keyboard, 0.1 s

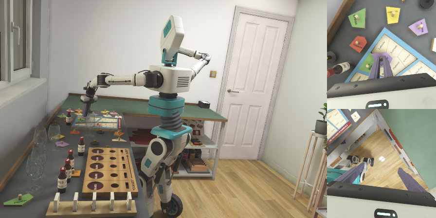R 74 192 2217, 0 100 0, 55 0 84, 128. L -562 558 1919, -20 97 14, 57 0 82, 11. Base. Camera 614, 3 22 98, 99 -13 0

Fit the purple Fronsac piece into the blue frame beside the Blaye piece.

L> f2 x11
